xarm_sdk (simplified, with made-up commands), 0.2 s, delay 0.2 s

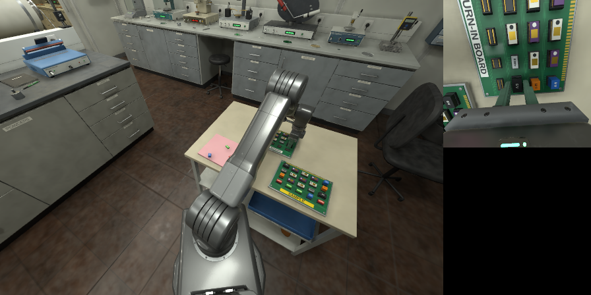R 519 -479 37, 0 0 -100, 79 -61 0, 26. Base. Camera -90 -10 737, 66 -6 -75, -9 -100 0
arm.set_servo_cartesian([519.3, -478.7, 37.1, -180.0, -0.1, 52.3])
arm.set_gripper_position(198)
base.move(0.0, 0.0, 0.0)

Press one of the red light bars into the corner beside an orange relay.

arm.set_servo_cartesian([519.2, -478.4, 47.3, -180.0, -0.1, 52.3])
base.move(-0.1, -0.1, 0.0)
